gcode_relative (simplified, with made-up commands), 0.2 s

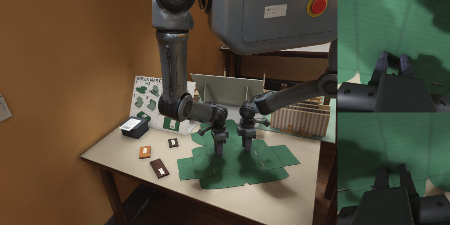R 297 -72 795, 0 0 -100, 100 -1 0, 25. L 298 69 795, 0 0 -100, -100 1 0, 25. Base. Camera -652 327 1565, 88 -4 -48, -10 -99 -11

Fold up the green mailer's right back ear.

T1 G91 G1 X-0.6 Y-4.4 Z13.0 A0.0 B0.0 C0.0 S24.7
